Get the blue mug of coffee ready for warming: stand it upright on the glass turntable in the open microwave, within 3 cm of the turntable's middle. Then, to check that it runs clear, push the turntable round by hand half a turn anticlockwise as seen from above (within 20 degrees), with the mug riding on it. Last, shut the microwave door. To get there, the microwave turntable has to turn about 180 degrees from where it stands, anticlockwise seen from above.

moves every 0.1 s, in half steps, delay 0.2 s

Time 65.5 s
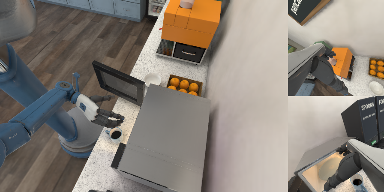C557 R469687350584548523536480409136t521484675i530649677m506649678r482650673l460647646e391609272 L538563480500600500411500453136t522516675i530351677m506351678r482350673l460353646e430543535

R438584490513534484500e429580582
R441588487516534485500e436572583
R444594479516534485500e445564584
R453598473515534488500e449558584
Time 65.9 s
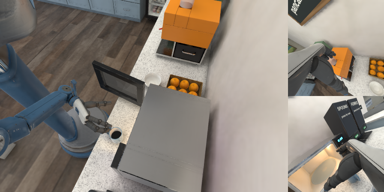C557 R456703347594535506511486402136t521484675i530649677m506649678r482650673l460647646e373628288 L538563480499600500411500454136t522516675i530351677m506351678r482350673l460353646e431543535

R469592469512530493500e437550587
R483584468509524496500e433540586
R490564469506518500500e458528564
R496542478504512500500
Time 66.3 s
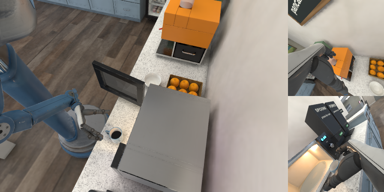C557 R447720342596525489490495401136t521484675i530649677m506649678r482650673l460647646e361640306 L538563480500600500411500453136t522516675i530351677m506351678r482350673l460353646e431543534

R499518487
hold
R497498499
hold
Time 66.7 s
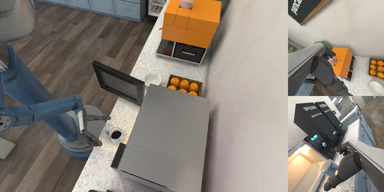C557 R446733336595522480479500402136t521484675i530649677m506649678r482650673l460647646e356645315 L538563480500600500411500453136t522516675i530351677m506351678r482350673l460353646e431543534

hold
hold
R497496503
R497496503
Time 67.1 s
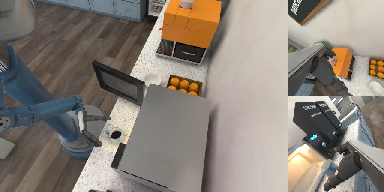C557 R446733336595524479479500402136t521484675i530649677m506649678r482650673l460647646e355644315 L539563480500600500411500454136t522516675i530351677m506351678r482350673l460353646e431543534

R496496501
hold
hold
hold
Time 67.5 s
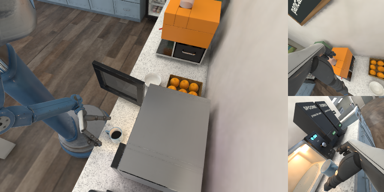C557 R446733336595524479479500402136t521484675i530649677m506649678r482650673l460647646e355644315 L539563480500600500411500453136t522516675i530351677m506351678r482350673l460353646e431543534

R513506495500502500500t500503501i500497501m500496500r500497500l500498501
R532514488500504500500t500505501i500495501m500495500r500495500l500497502
R547522484500506500500m500495500r500495500
R551524482500508500500t500504501i500495500m500495500r500495500
R551518482t500505500i500495500m500495500r500495500l500499501
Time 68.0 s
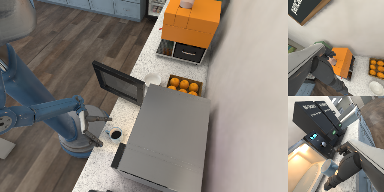C557 R449734334595524478478500403136t521487676i530645678m506646678r482647673l460645647e357645316 L538563480500600500411500453136t522516675i530351677m506351678r482350673l460353646e431543534

R544508485501504502500t500506500i500495500m500495500r500495500l500498501
R534502489i500495500m500495500r500495500l500497502e530506499
R529500493t500504500i500496500m500495500r500495500l500496502
R516498496t500505500i500496500m500495500r500495500l500496502
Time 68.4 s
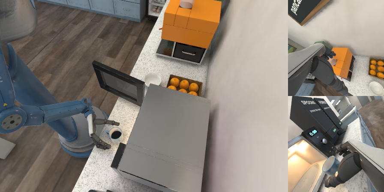C557 R460738331594523475474500403124t522494677i530638678m506640678r482640673l460642649e363649320 L539564480500600500411500453136t522516675i530351677m506351678r482350673l460353646e431543534

R504498499t500505500i500496500m500495500r500495500l500498501
Rt500505500i500496500m500495500r500495500l500497501
Rt500505500i500496500m500495500r500495500l500496502
Rt500505500i500496500m500495500r500495500l500498501
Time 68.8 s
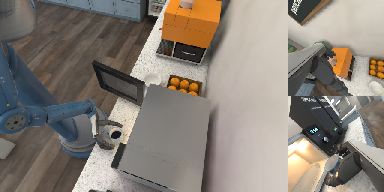C557 R464739329594524474473500404112t522500677i530633678m506633678r482634673l460638651e366649319 L538563480500600500411500453136t522516675i530351677m506351678r482350673l460353646e431543534

Rt500505500i500496500m500495500r500495500
Rt500505500i500496500m500495500r500495500l500498501
Rt500505500i500495500m500495500r500495500l501496502
Rt500504500i500495500m500495500r500495500
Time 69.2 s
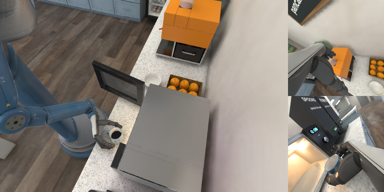C557 R464739330594524474473500404100t522506677i530628678m506627678r483628673l460635652e366649319 L538563480500600500411500453136t522516675i530351677m506351678r482350673l460353646e431543534

Rt500504500i500495500m500495500r500495500l500497501
Rt500504500i500495500m500495500r500495500l500496501
Rt500499500i500495500m500495500r500495500l500493501
Ri500495500m500495500r500495500l500492501
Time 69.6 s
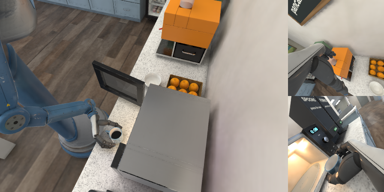C557 R464739329594524474474500404089t522511677i529621678m506621678r483621673l461630654e366649319 L538563480500600500411500453136t522516675i530351677m506351678r482350673l460353646e431543534

Ri500495500m500495500r500495500l500494500
Ri500495500m500495500r500495500l500494500
Ri500495500m500495500r500495500l500495500
Ri500495500m500495500r500495500l500494500
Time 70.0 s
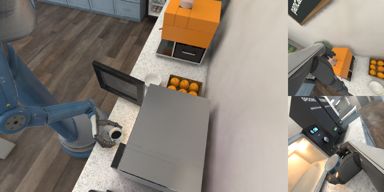C557 R464739330594524474473500404083t522510677i529615678m506614678r483615673l461621655e366649319 L538563480500600500411500453136t522516675i530351677m506351678r482350673l460353646e431543534

Ri500495500m500495500r500495500l500494500
Ri500495500m500495500r500495500l500494500
Ri500495500m500495500r500495500l500494500
Ri500495500m499500500r500495500l500494500
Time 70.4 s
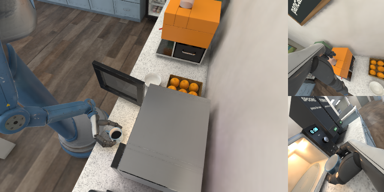C557 R464739329594524474473500404077t522510677i529609678m506608678r483609673l461613655e366649319 L538563480500600500411500453136t522516675i530351677m506351678r482350673l460353646e431543534

Ri500495500r500495500l500494500
Rt500508500i500497499m500498499r500499500l500495500
Rt500522499i500492498m500494499r500498500
R498494501t501534497i500487497m501491498r500496499
